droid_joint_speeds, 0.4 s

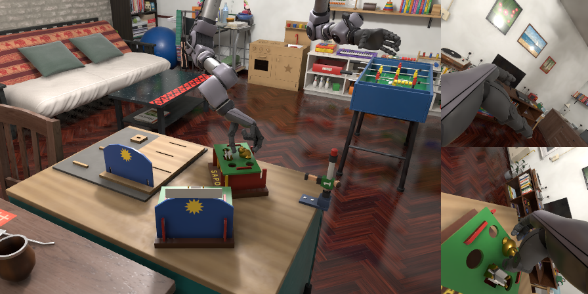R joints -3 21 90 56 -59 -98, 453 -321 900, 43 -11 -89, 21 98 -1, 54, tips 15 12 124, 24 81 125, 5 81 125, -11 40 66, -27 38 60. L joints -28 15 138 155 25 -69, 431 186 1213, 83 -52 -18, -55 -81 -21, 96, tips 15 12 123, 26 -105 124, 5 -106 125, -16 -106 122, -40 -102 103. Torso joints 663. Base. Camera 1382 -787 1443, -82 33 -46, 37 93 2

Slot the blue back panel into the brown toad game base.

[-0.26, 0.23, 0.46, -0.13, 0.16, 0.66, 0.62, 0.000, 0.031, 0.000, 0.000, 0.000, 0.000, 0.000, -0.034, 0.000, 0.000, 0.000, 0.000, 0.000, 0.000, 0.000, 0.00, 0.00, 0.00, 0.00, 0.00, 0.00, 0.00, 0.000, 0.000, 0.000, 0.000, 0.000, 0.000, 0.000, 0.000, 0.000, 0.000, 0.000, 0.000, 0.000, 0.000, 0.000, 0.000, 0.000, 0.000, 0.000]
